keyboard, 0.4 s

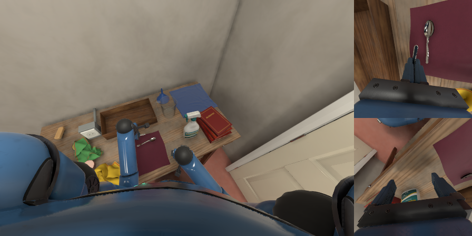R 34 702 212, 3 95 31, -99 0 12, 94. L -256 698 335, -5 96 26, 17 27 -95, 7. Base. Camera 790, 0 83 56, 100 0 0

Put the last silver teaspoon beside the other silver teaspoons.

L> d37 f32 s18 k8 q9 l8 x7
